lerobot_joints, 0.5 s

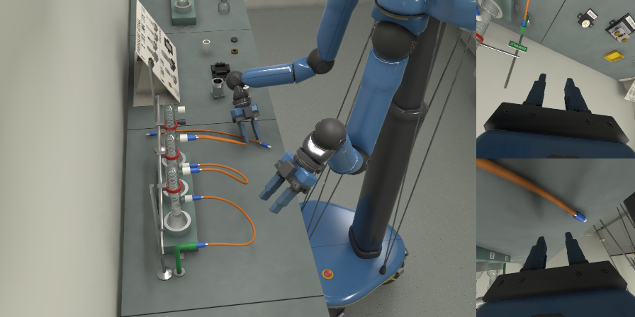R joints 6 2 79 41 -98 -112, 390 -102 857, -20 67 -72, -96 -28 0, 38. L joints 48 13 134 18 -104 -14, 442 515 1206, 65 27 -71, -38 93 0, 38. Torso joints 801. Base. Camera 643 1377 2213, -10 -71 -70, -99 12 1
{"right_j1.pos": 5.7, "right_j2.pos": 1.6, "right_j3.pos": 79.3, "right_j4.pos": 40.8, "right_j5.pos": -98.3, "right_j6.pos": -112.2, "right_grip.pos": 41, "left_j1.pos": 47.9, "left_j2.pos": 13.1, "left_j3.pos": 133.6, "left_j4.pos": 18.4, "left_j5.pos": -104.1, "left_j6.pos": -14.5, "left_grip.pos": 41, "t1.pos": 800.7, "forward.pos": 0.0, "left.pos": 0.0, "turn_left.pos": 0.0}

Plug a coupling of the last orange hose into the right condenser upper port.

{"right_j1.pos": 5.3, "right_j2.pos": 2.5, "right_j3.pos": 80.5, "right_j4.pos": 34.7, "right_j5.pos": -104.2, "right_j6.pos": -119.1, "right_grip.pos": 41, "left_j1.pos": 47.9, "left_j2.pos": 13.1, "left_j3.pos": 133.6, "left_j4.pos": 18.4, "left_j5.pos": -104.1, "left_j6.pos": -14.4, "left_grip.pos": 41, "t1.pos": 800.7, "forward.pos": 0.1, "left.pos": 0.0, "turn_left.pos": 0.0}
